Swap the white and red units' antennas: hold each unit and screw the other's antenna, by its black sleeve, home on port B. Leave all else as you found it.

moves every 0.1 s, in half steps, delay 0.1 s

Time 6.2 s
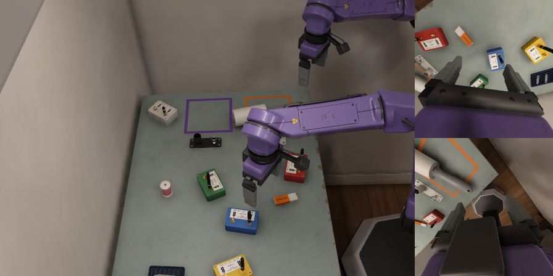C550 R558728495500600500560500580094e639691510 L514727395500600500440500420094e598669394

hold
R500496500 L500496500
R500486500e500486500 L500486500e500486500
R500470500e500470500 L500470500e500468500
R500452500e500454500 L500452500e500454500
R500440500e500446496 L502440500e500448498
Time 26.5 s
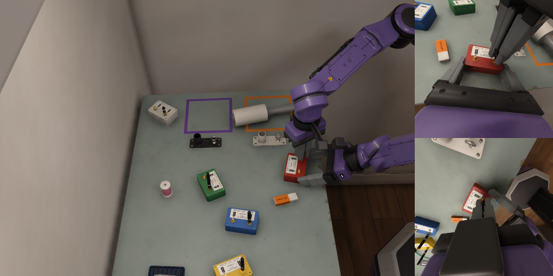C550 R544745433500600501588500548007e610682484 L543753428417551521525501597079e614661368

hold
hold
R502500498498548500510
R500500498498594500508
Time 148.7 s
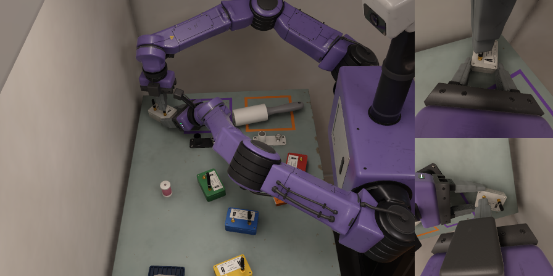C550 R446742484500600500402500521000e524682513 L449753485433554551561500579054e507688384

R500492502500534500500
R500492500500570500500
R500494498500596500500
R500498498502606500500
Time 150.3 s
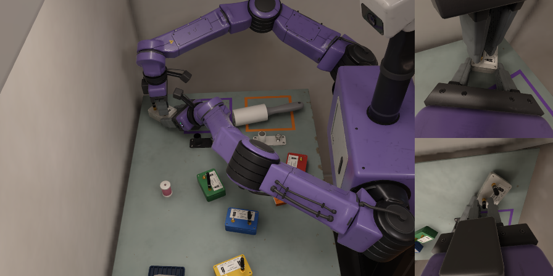C550 R445746484500600500494500600020e523684514 L449753485434555551561500579054e507687384

hold
hold
R500500498500500500480
hold
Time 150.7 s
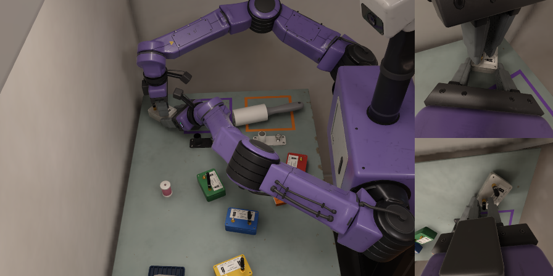C550 R446747484500600500494500600020e523684514 L449753485434555551561500579054e507687384

hold
hold
R502500500500474500500
R502500500500430500500
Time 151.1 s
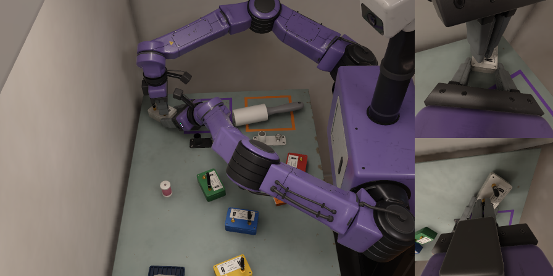C550 R445747484500600500494500600007e523684514 L449753485434555551561500579054e507687384

R500500500500390500500
R500500500498370500500
R500500498498364500500
R500500498500362500500
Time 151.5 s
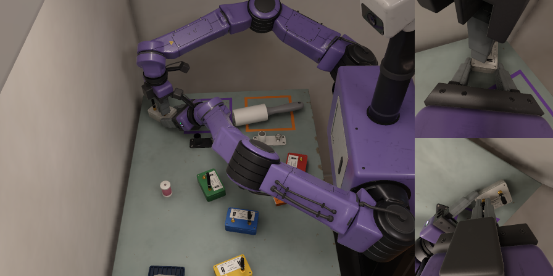C550 R446747484500600500436500577008e523684514 L449753485434555551561500579054e507687384

R500500498500362500500
R500500498500362500500
R502500500500362500500
R502500500500362500500
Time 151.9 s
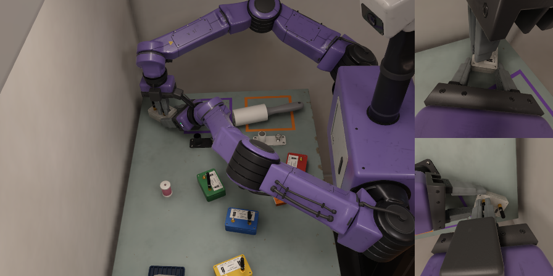C550 R445747484501600500400501504008e523683514 L449753485434555551561500579054e507687384

R502500500500362500500
R500500500498362500500
R500500500498386500500
R500500500500430500500
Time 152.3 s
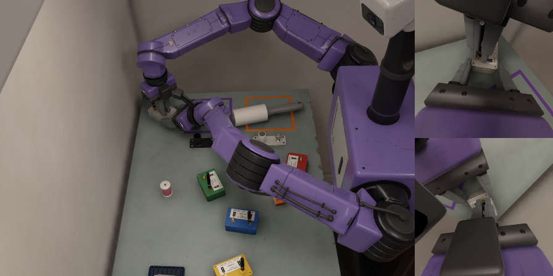C550 R446747484501600500429500429008e523683513 L449753485434555551561500579054e507687384

hold
R500500500
hold
hold
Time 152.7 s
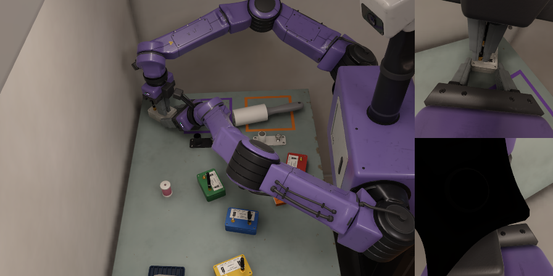C550 R446747484501600500445501416007e523683513 L449753485434555551561500579054e507687384

R500500500500500500510
R500500500500500500508
hold
hold
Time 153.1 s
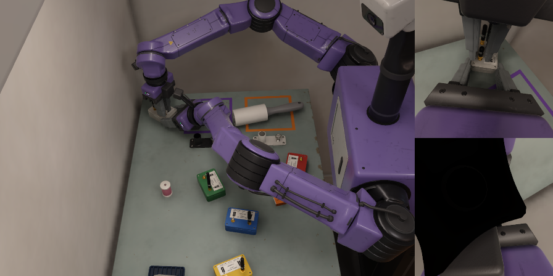C550 R445747484501600500445501416015e523683513 L449753485434555551561500579054e507687384

R500492500500508500500
R500480500500524500500
R500468500500536500500
R500462500500544500500
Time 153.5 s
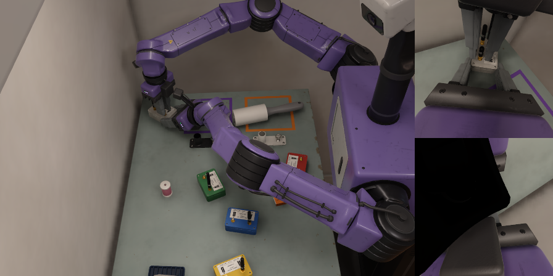C550 R445745484501600500439501421015e523682513 L449753485434555551561500579054e507687384

R500468498500560500500
R502480498500584500500
R502492498500606500500
R502498498500618500500
